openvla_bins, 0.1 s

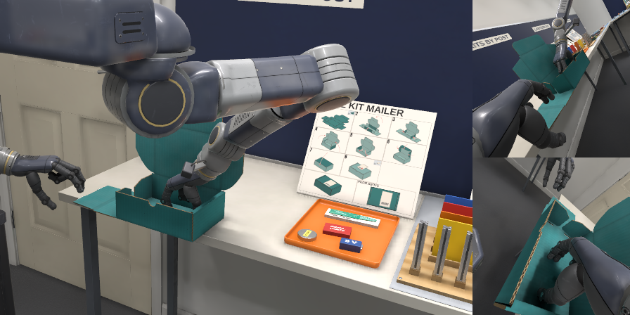R -126 139 1169, -3 93 36, -83 -22 50, 58, tips 15 10 125, 24 81 125, 6 85 125, -10 40 66, -21 39 59. L -413 92 1205, 53 79 31, -84 54 6, 65, tips 14 -7 125, 24 -87 126, 7 -87 126, -10 -40 66, -22 -39 59. Base. Camera 1344, 5 -94 -33

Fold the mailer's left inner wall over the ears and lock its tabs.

128 128 128 128 128 128 171 128 128 128 128 128 128 128 128 128 128 128 128 128 128 128 128 128 128 128 128 128 173 128 128 128 128 128 128 128 128 128 128 128 128 128 128 128 128 128 128
